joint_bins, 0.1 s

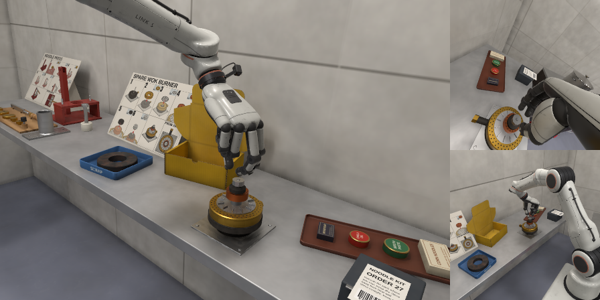R joints 23 33 81 -63 78 80, 620 -376 978, 2 -1 -100, -28 -96 1, 21, tips 12 47 175, 36 93 178, 9 87 176, -14 61 80, -31 59 73. Torso joints 509. Camera -5 -717 1285, 80 49 -36, 54 -84 7

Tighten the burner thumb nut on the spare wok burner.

128 109 149 129 112 144 91 130 124 129 128 131 128 128 132 129 128 128 127 128 129 131 128
